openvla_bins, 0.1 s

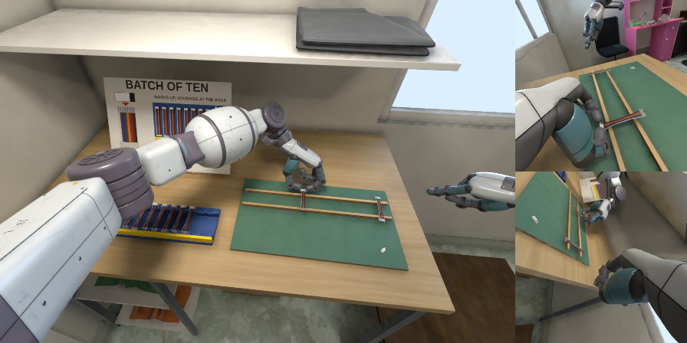R 554 79 674, 10 34 94, -80 -53 27, 0, tips 45 96 117, 40 131 153, 8 50 80. L 147 59 793, 2 92 40, -100 -2 9, 2, tips 24 -41 133, 27 -73 135, 9 -54 84. Base. Head 0 46. Camera 630, 0 -70 -72

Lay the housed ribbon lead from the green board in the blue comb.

128 128 128 128 128 128 0 128 128 128 128 128 128 128 128 128 116 123 119 130 128 128 0 128 128 128 128 128 128 128 128 126 128 128 128 128 128
